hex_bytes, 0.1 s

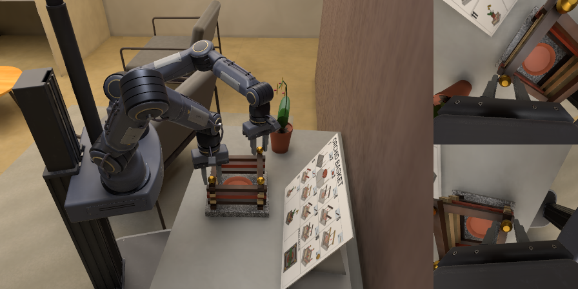R -63 789 882, 0 100 0, -98 0 -21, 34. L 106 787 1028, 0 100 0, -90 0 -43, 35. Base. Camera 937, -4 59 81, 100 6 0

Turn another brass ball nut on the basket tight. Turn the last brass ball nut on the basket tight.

7FC7FE7FF8007F95C2A2480080080080180258BAFA800800800
